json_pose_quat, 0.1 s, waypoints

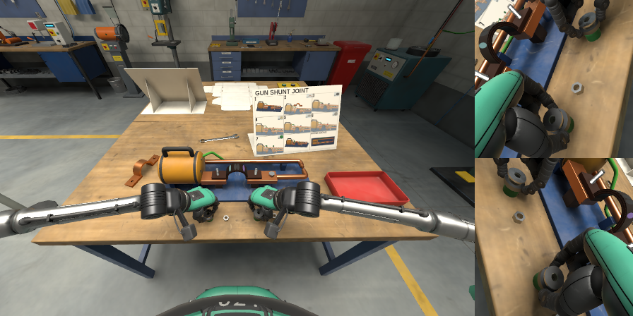R 349 -71 18, -1 0 -100, 71 70 -1, 17, tips 15 25 124, 15 68 125, 7 45 62, -10 43 56, -22 42 51. L 345 96 17, -1 -1 -100, -71 70 -1, 17, tips 15 -25 124, 15 -68 125, 6 -45 63, -10 -42 56, -22 -41 51. Base. Head 0 42. Camera 102 0 522, 71 0 -70, 0 -100 0
{"right": {"position": [0.349, -0.071, 0.018], "rotation": [0.002, -0.384, -0.923, 0.003], "gripper": 0.017, "thumb": [0.015, 0.025, 0.124], "index": [0.015, 0.068, 0.125], "middle": [0.007, 0.045, 0.062], "ring": [-0.010, 0.043, 0.056], "little": [-0.022, 0.042, 0.051]}, "left": {"position": [0.345, 0.096, 0.017], "rotation": [0.005, 0.385, -0.923, 0.005], "gripper": 0.017, "thumb": [0.015, -0.025, 0.124], "index": [0.015, -0.068, 0.125], "middle": [0.006, -0.045, 0.063], "ring": [-0.010, -0.042, 0.056], "little": [-0.022, -0.041, 0.051]}, "base": [0.000, 0.000, 0.000], "head": [0.001, 0.734]}

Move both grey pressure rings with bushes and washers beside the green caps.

{"right": {"position": [0.350, -0.070, 0.018], "rotation": [0.002, -0.378, -0.926, 0.004], "gripper": 0.019, "thumb": [0.015, 0.024, 0.124], "index": [0.015, 0.070, 0.125], "little": [-0.022, 0.042, 0.052]}, "left": {"position": [0.345, 0.096, 0.018], "rotation": [0.006, 0.388, -0.922, 0.004], "gripper": 0.019, "thumb": [0.015, -0.024, 0.124], "index": [0.015, -0.070, 0.125], "middle": [0.006, -0.044, 0.063], "ring": [-0.010, -0.043, 0.056], "little": [-0.021, -0.041, 0.051]}, "base": [0.000, -0.001, 0.000], "head": [0.000, 0.729]}
